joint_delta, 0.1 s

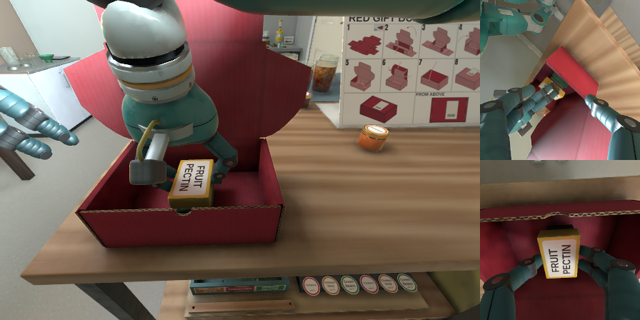R joints 78 21 -73 100 58 -92 4, 410 48 68, 26 -1 -96, 4 100 0, 50, tips 0 -33 145, 12 34 147, -12 34 146. L joints 43 69 -34 107 -71 71 74, 407 197 144, -3 -64 -77, 78 47 -42, 76, tips 0 47 146, 12 -46 146, -12 -47 146. Torso joints 487. Base. Head -4 37. Camera 195 -6 258, 80 -6 -60, -7 -100 0

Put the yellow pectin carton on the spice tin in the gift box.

R483496485490480518498485t500508499i500493499m500493499 L500500500500500500500499t500500500i500500500m500500500 B500500500
